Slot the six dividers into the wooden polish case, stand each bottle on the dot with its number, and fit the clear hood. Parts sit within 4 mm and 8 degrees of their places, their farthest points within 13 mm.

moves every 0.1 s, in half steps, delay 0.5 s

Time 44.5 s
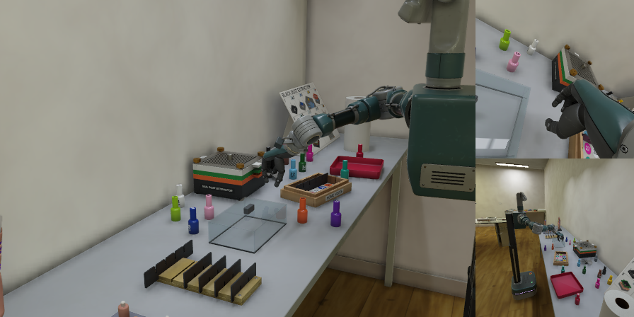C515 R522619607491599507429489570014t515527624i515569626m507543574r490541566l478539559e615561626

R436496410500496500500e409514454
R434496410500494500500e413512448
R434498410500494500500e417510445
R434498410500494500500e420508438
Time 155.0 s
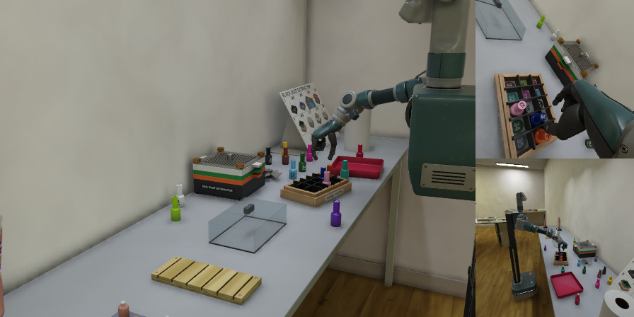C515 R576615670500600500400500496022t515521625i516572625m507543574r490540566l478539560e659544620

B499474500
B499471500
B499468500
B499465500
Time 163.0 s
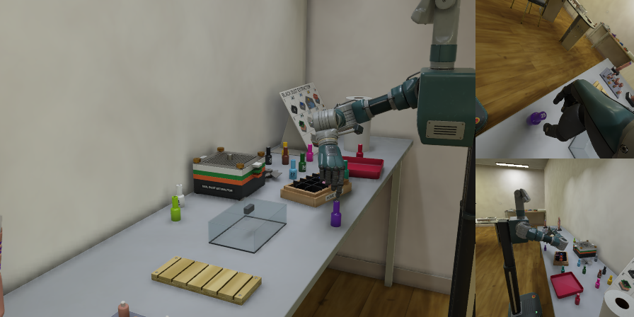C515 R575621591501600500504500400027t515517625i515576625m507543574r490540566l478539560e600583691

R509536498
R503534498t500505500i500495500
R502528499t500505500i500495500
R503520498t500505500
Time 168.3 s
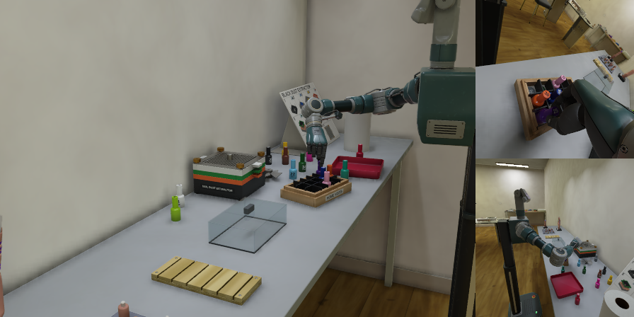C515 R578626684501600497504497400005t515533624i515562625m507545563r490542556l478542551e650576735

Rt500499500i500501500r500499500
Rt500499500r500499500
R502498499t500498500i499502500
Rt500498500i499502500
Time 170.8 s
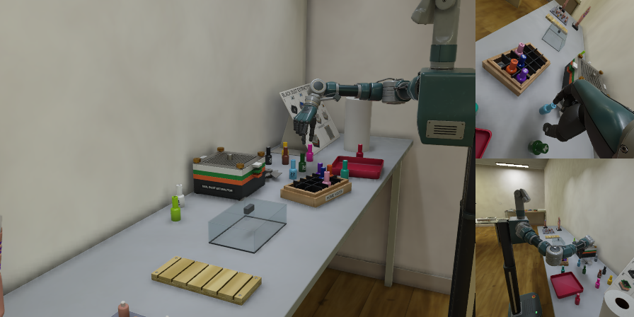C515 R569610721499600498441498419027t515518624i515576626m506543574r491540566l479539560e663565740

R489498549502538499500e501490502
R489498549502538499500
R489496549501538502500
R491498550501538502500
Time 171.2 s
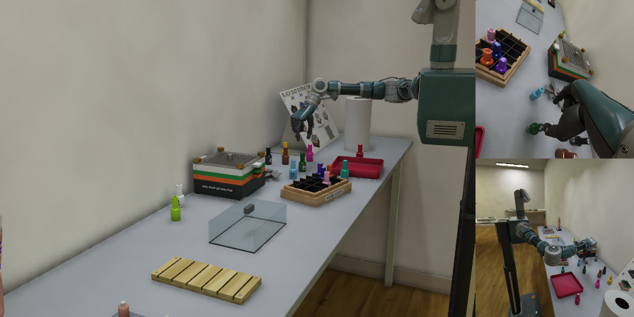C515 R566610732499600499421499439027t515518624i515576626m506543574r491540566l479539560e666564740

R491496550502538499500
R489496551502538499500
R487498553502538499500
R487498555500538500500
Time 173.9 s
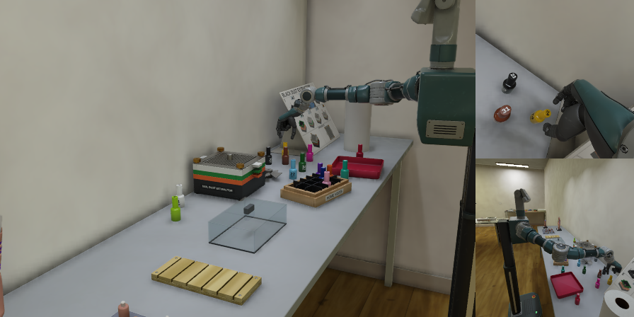C515 R553621786500600500412500547027t515518624i515576626m506543574r491540566l479539560e649566737

R498532501t500504500i500494500
R503524498t500504500i500494500
R504518495t500504500i500493500
R502508496t500505500i500493500
Rt500505500i500493500
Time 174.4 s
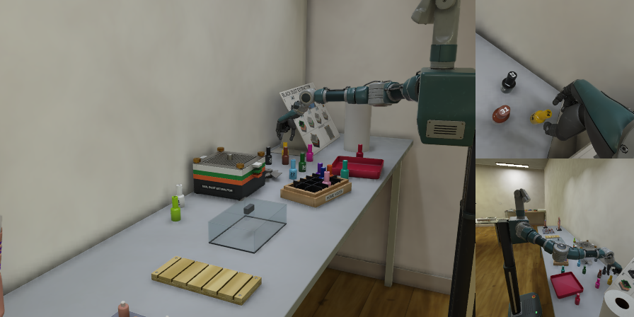C515 R552625788500600500412500547021t515521624i515571626m506543574r491540566l479539560e645568736

Rt500505500i501493500
Rt500505500i501493500
Rt500505499i501493498
Rt501511497i502489496m500500497r500500497l500500498
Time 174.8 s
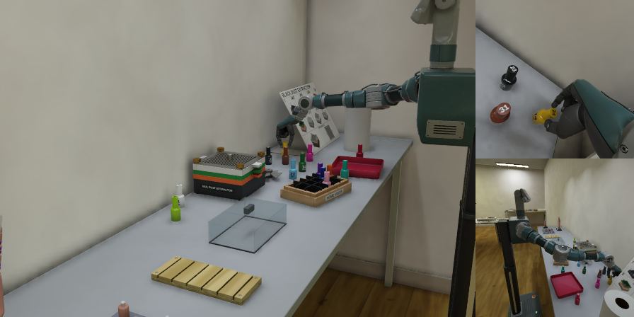C515 R552631788500600500412500547013t515526625i515565626m506543574r491540566l479539560e644570735

Rt501516495i502485494
R502494496i502486494m501500497l501500497
R502478493t501517495i502484494m501500497r500500497l501500497
R502456493500498500500m500500497
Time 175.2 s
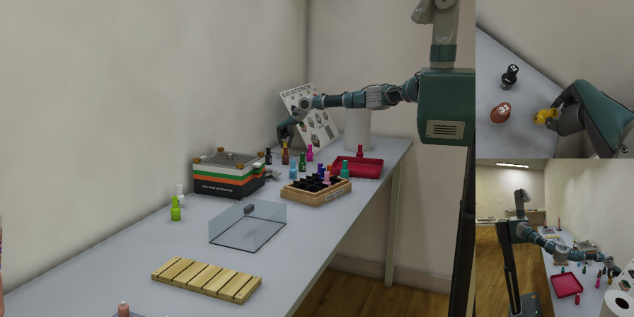C515 R552631788500600500412500547008t515529625i516560627m506543574r491540566l479539560e644570735

R503428485500496500500t502516495m500500497r499500497l500500497
R505410471500492500500
R510410447500482500500i503483494m500500497r500500497l500500498e535466516
R513422425500474500500e544470514
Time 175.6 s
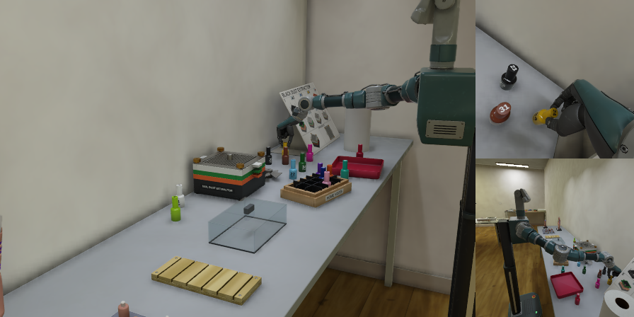C515 R552630788500600500412500547006t515530625i516559626m506544571r491540563l479539557e645570735

R514442413500466500500m500500497r500501498l500501498
R515462411497462500500
R514480416497460500500m500500497
R513490422499460498500m500501498r500501499l500501499
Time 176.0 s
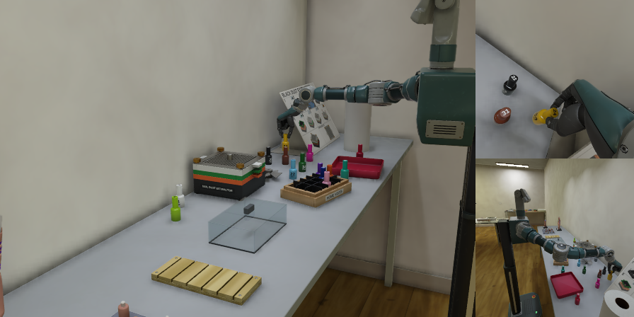C515 R552618786500600500410500544006t515530624i516559626m507544568r490540560l479539554e648566737

R511494426500460500500
R512496430498460501500
R512498433498460501500r499501499l500501499
R510496434500460500500
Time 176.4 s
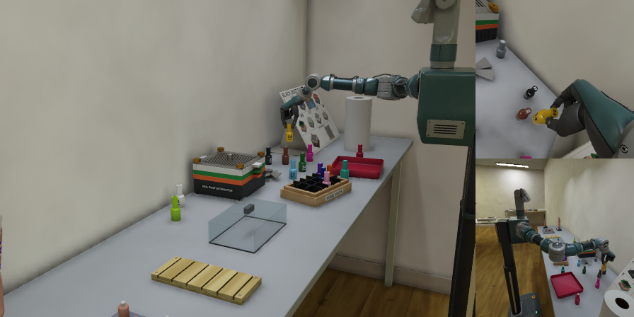C515 R555605769500600501403500523006t515530624i516559626m507544565r490540558l479540552e658561740

R510498434499462498500
R511498436499462498500
R511498439500460500500e497500500
R511496439498460501500
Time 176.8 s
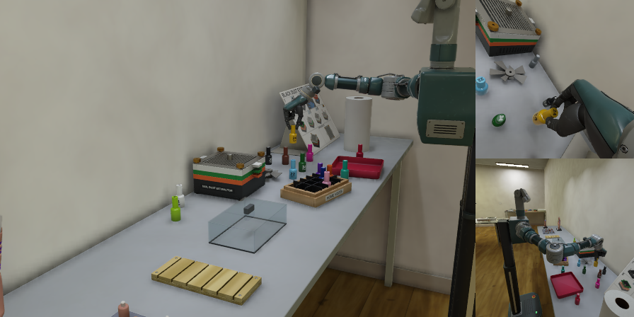C515 R558604752500600500401500490007t515530624i516559626m507545563r490541557l478541551e663561740

R511496439498460501500
R510498437499462498500
R510500437499462498500
R511498439500460500500
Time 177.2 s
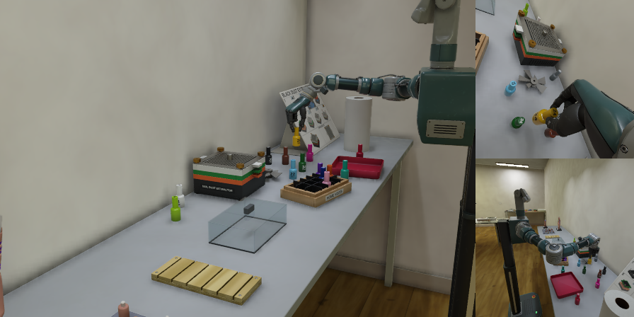C515 R560604741501600500406501465007t515530624i516559626m507545563r490542556l478541551e663562740

R511498439500460500500
R511496436500462500500
R510498434500462500500
R512498433500460500500t503516495r500501500
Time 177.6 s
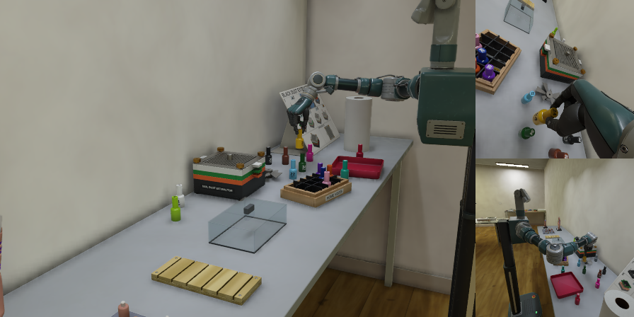C515 R562603726500600500422500437007t515530624i516559626m507545563r490542556l478541551e660563740

R510498431499460498500e471500495
R511496429499462498500e470502493
R513496425500462500500
R515500421500460500500
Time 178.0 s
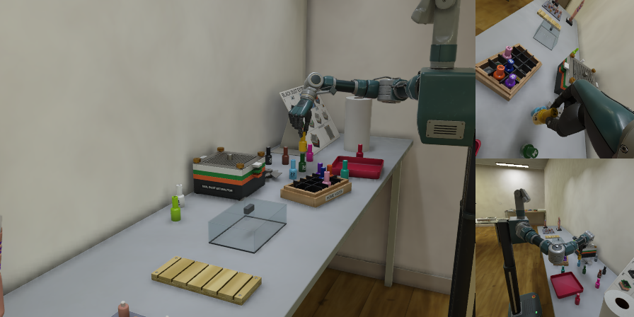C515 R565603714500600501444500417007t515530624i516559626m507545563r490542556l478541551e656565739

R515502415500462500500
R515508411500464500500
R513528422500472500500
R512544440499480498500
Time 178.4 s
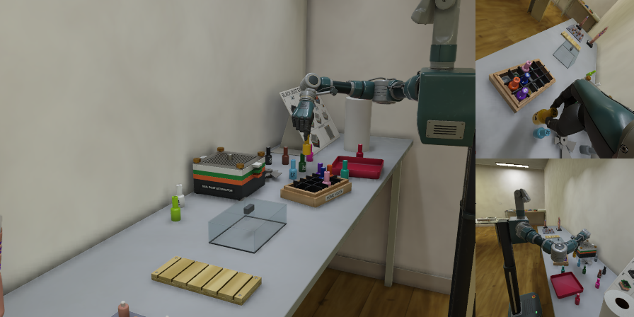C515 R567603700500600500470500405007t516530624i516559626m507545563r490543556l478541551e649566737

R508548464499490498500
R504540482500496500500e496512495
R502524493
hold
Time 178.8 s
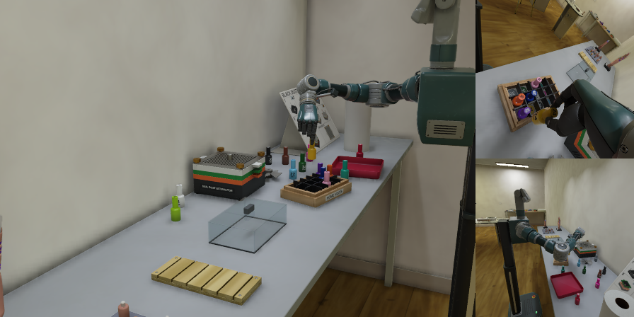C515 R570604684500600501494501400007t516530624i516559626m507545563r490543556l478541551e643568735

hold
hold
hold
hold
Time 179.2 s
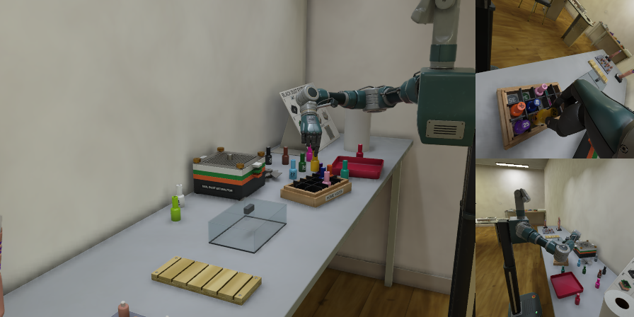C515 R571613676500600500504500400007t516530624i516559626m507545563r490543556l478541551e640573733

R502500499
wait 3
R499506498498500501500
R497514500
R499522498
R500528497
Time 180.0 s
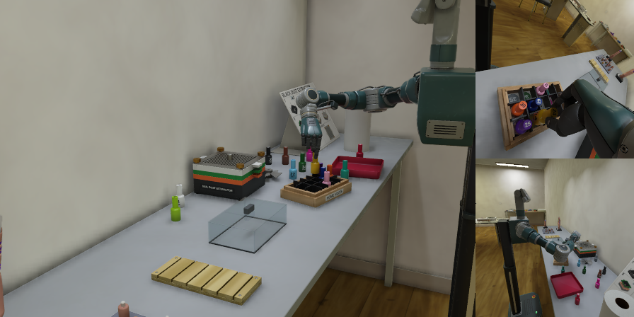C515 R571614676500600500504500400007t516530624i516559626m507545563r490543556l478541551e640573733

R500532497
R500532497
R500528497
R503526498
R503520498
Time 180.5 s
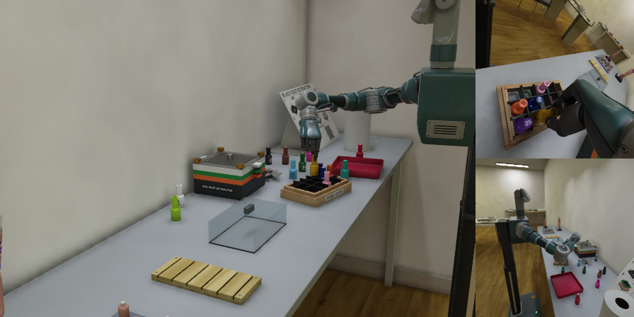C515 R571618676500600499504499400007t516530624i516559626m507545563r490543556l478541551e641575732

R500514497
hold
hold
hold
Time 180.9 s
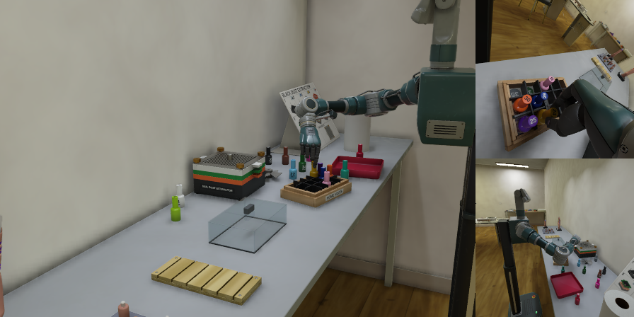C515 R570624676500600499504499400007t516530624i516559626m507545563r490543556l478541551e641577732

Rt500508498i501492497
Rt500499500i500499500
Ri500501500
R502498496t500499500i500502500
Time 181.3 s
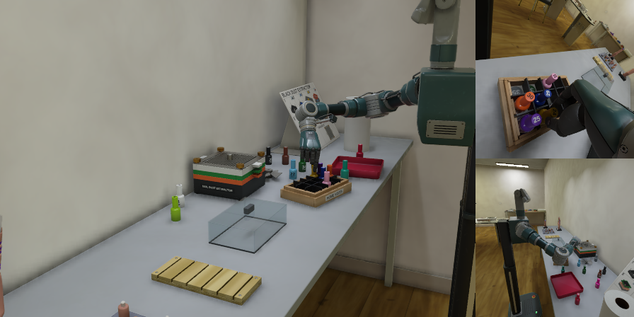C515 R570627676500600499504499400007t516530624i516559626m507545563r490543556l478541551e641578731

Rt500498500i500502500
R502496499t500498500i499503500
R502494499t500492500i499510500m500498503r500499502l500499503
R500486497t500488500i500514499m500498504r500498506
R500462500t500491500i500512499m500499507r500499505l501498506
R496440505500502500500t499496500m500500506l501499503
R490434520500508500500m500501506r500500502e501468512
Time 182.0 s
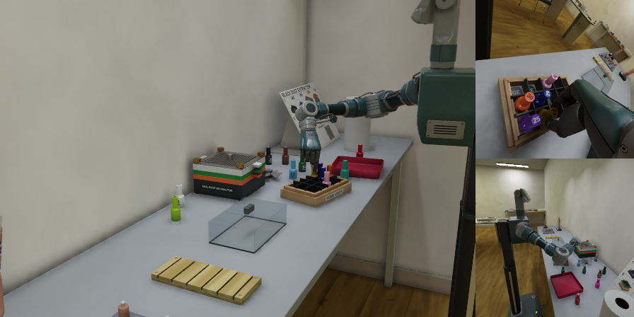C515 R570627676500600499504500400011t516527625i516561626m507545563r490543556l478541551e641578731

R484442538500516500500t500501500r500500502l500500502
R478460557500526500500t500501500m500500503r500500502
R473478566500534500500r500500502
R471492568500538500500r500500502l501500502
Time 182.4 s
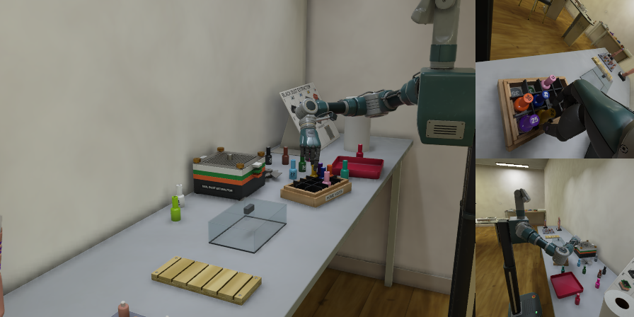C515 R570621677500600500504500400027t516517625i515575625m507543569r490541561l478540555e641576732

R473496563500538500500
R475498559500538500500r500499501
R477498555501538502500r500499501l500500501
R479498551503538500500
